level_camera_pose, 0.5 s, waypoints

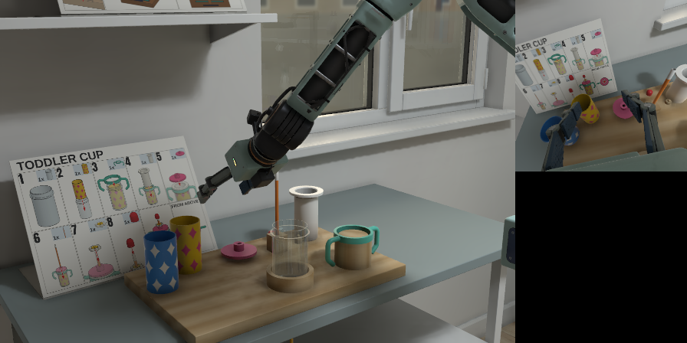R -73 357 1202, -44 61 66, 83 0 56, 90. Camera 1362, 0 25 97, 100 2 0
R482589551456561566583500556090

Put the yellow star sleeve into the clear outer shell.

R465596550443560556570500571090
